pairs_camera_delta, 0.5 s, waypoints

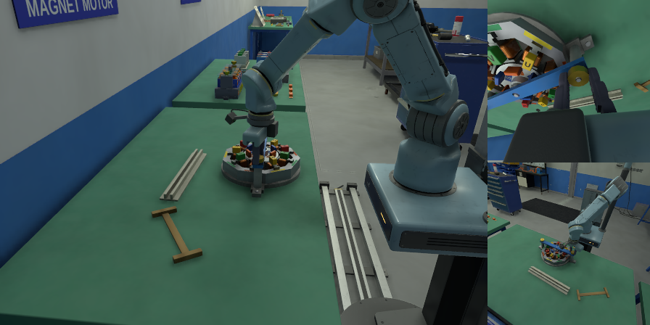R 43 -21 972, 0 90 43, -35 40 -85, 27. Base. Camera 498, 1 -90 -43

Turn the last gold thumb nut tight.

position x=+5 y=+0 z=+0 rotation rx=+0.0 ry=+8.9 rz=+4.3 grip=-27 | base forward=+0 left=+0 turn_left=+0.0
